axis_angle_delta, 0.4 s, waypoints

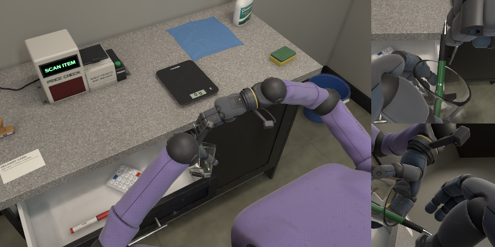R 506 141 1096, 36 59 -72, -11 79 60, 32, tips 16 16 105, 26 64 106, 7 64 106. L 450 182 1035, -21 -62 -75, -86 -25 44, 55, tips 17 -3 106, 26 -74 107, 7 -74 107. Camera 3 504 1790, 57 -34 -75, -50 -87 1

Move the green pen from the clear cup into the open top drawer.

right position: 0.3 1.8 -2.1; rotation: 0.33 -0.34 0.88 11.8; gripper: 2.9; thumb: 0.1 0.6 0.0; index: 0.0 -0.3 -0.1; middle: 0.0 -0.1 0.0
left position: 0.0 0.0 0.1; rotation: -0.52 -0.69 0.51 0.2; gripper: 4.0; thumb: 0.0 -2.5 -0.1; index: 0.0 2.3 -0.5; middle: 0.0 1.3 -0.2
